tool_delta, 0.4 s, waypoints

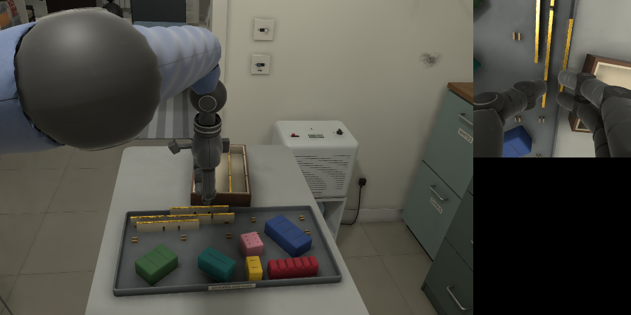R -40 576 761, 0 100 8, -16 -8 98, 13, tips 0 -18 176, 15 17 178, -15 17 178. Base. Camera 677, 3 53 85, 100 -6 0

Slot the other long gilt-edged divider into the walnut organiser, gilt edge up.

R506490515501501502501t500501500i500500500m500499500 B500500500
